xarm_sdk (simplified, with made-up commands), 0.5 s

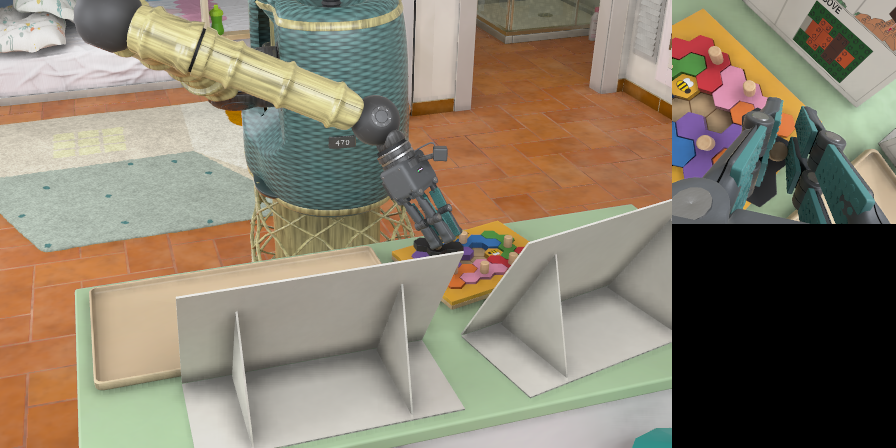R 650 116 111, 39 46 -80, 77 -64 1, 15. Camera 1956 -236 853, -87 11 -47, 13 99 -2
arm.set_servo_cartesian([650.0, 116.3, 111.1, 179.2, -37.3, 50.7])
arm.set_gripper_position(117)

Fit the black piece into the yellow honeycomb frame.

arm.set_servo_cartesian([630.4, 147.4, 109.4, 179.3, -37.3, 72.6])
arm.set_gripper_position(110)
